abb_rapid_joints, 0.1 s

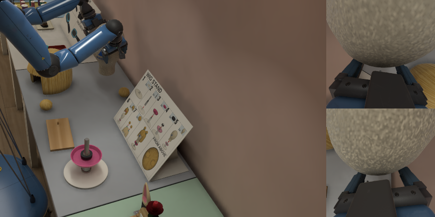R joints 0 22 92 22 -92 -83, 634 -127 1007, 34 38 -86, 94 -9 34, 94. L joints -9 30 80 20 -87 -82, 667 43 1006, 31 -39 -87, -94 1 -34, 94. Torso joints 759. Base. Camera -243 -1301 1826, 59 54 -60, 75 -65 15
T_ROB_R: MoveAbsJ [-0.4,22.4,92.1,22.0,-92.4,-83.3], vmax, fine, tool0;
T_ROB_R: g_MoveTo 94.0;
T_ROB_L: MoveAbsJ [-9.4,30.0,79.8,19.7,-87.0,-82.3], vmax, fine, tool0;
T_ROB_L: g_MoveTo 94.0;
Set_torso [759.1];
Set_base [0.0,0.0,0.0];

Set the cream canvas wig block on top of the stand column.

T_ROB_R: MoveAbsJ [-0.9,22.3,92.1,23.3,-91.8,-83.2], vmax, fine, tool0;
T_ROB_R: g_MoveTo 93.7;
T_ROB_L: MoveAbsJ [-9.9,29.8,80.2,21.2,-86.7,-82.0], vmax, fine, tool0;
Set_base [-6.9,-2.0,-1.2];
